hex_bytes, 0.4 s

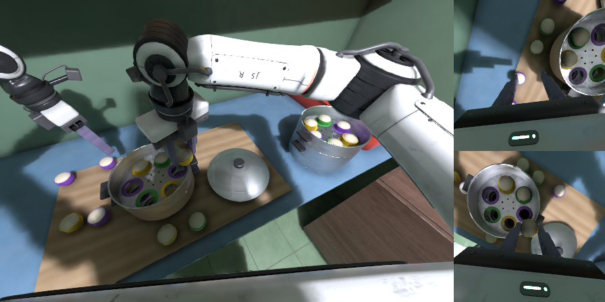R -119 323 258, -15 98 14, 68 0 73, 46. L -397 358 323, 8 99 10, 83 -1 -56, 62. Base. Head -4 50. Camera 490, 0 77 64, 100 0 0

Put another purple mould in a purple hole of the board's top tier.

7AF4E37EE8377EB6B0AEC6E16299AD8036B386D836800800800800800
